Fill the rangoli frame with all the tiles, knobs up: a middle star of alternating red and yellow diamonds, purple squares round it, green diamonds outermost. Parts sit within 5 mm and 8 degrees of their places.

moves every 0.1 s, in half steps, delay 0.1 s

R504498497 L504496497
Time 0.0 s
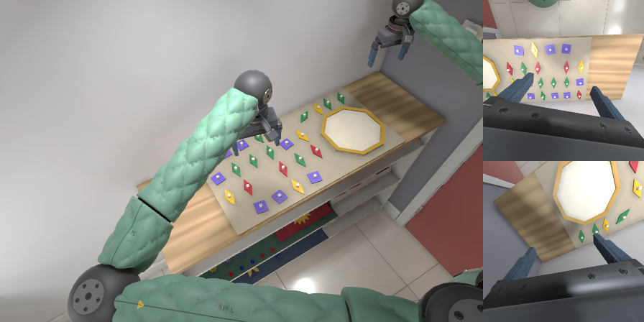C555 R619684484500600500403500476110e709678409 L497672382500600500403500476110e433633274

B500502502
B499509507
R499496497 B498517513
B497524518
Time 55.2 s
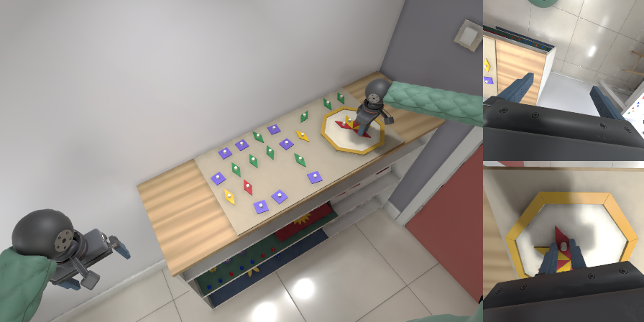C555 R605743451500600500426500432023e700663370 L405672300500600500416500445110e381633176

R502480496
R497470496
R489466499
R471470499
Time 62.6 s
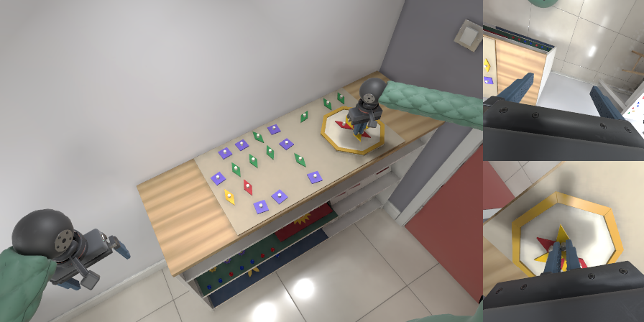C555 R598738446500600500402500480011e699666370 L405672300500600500416500445110e381633176

R498516499
R501514498
R501510498
R501508498
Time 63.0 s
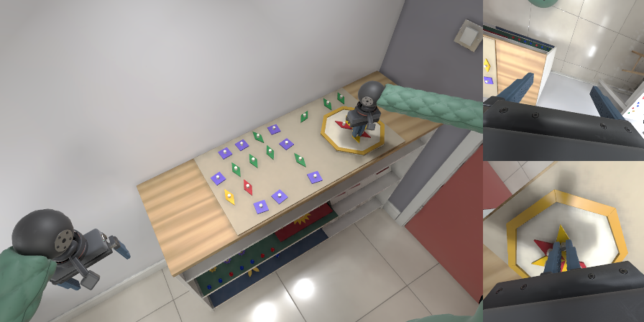C555 R598742446500600500402500480011e698668370 L405672300500600500416500445110e381633176

R501504498
R503502499
R502502501
hold
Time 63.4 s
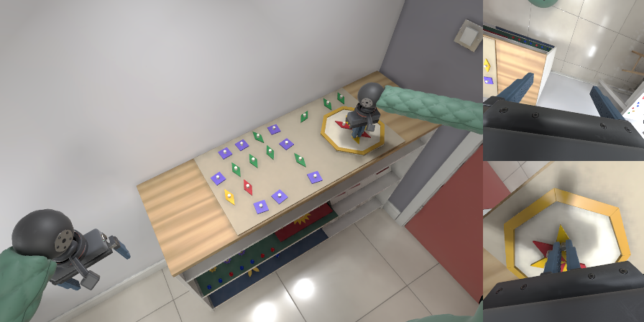C555 R598743446500600500402500480011e698668370 L405672300500600500416500445110e381632176

R501500498
hold
hold
R501496498
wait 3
R499498497500500500512
hold
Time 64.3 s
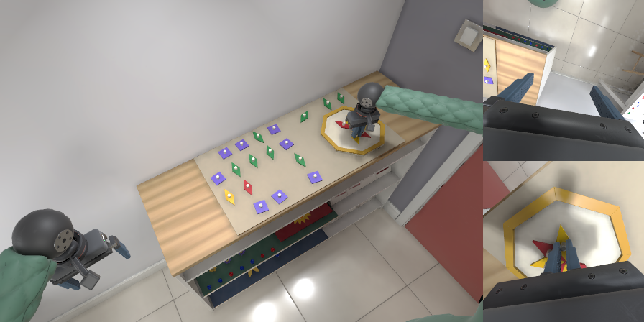C555 R598743447500600500402500480011e698668370 L405672300500600500416500445110e381633176

hold
hold
R501496498
hold
R502490496
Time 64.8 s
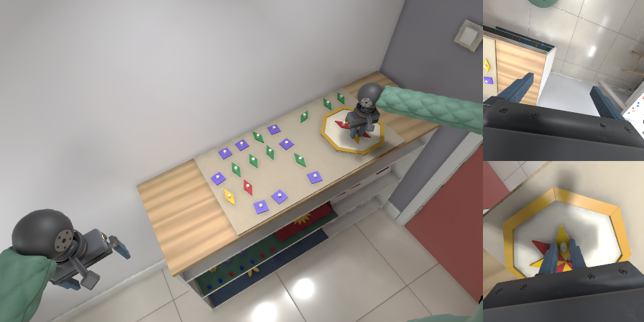C555 R598743447500600500402500480023e698668371 L405672300500600500416500445110e381633176

R502478496
R499468497
R490464493
R471466486502498501500
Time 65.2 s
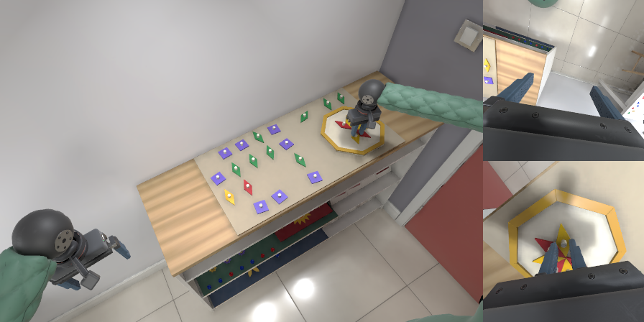C555 R597738446500600500402500480023e698667371 L405672300500600500417500445110e381632176

R441474470502494501500
R413486459500490500500
R392492448498488499500
R386494447500488500500
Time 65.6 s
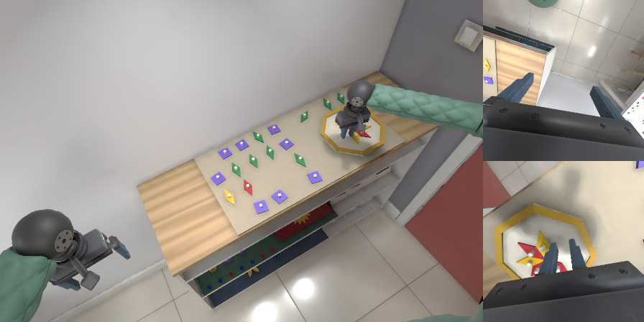C555 R582735439500600500403500474023e693670373 L405672299500600500417500445110e381633176

R385496444500486500500e419546533
R384498442500486500500
R384496442500486500500
R383496444500486500500
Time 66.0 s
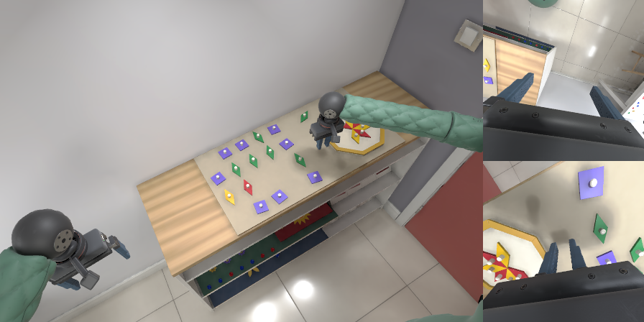C555 R557735427500600500406500465023e677680380 L405672300500600500416500445110e381632176

R386496445500488500500
R385498444500488500500
R385498444499486502500e391534521
R386498445501486503500e390528519
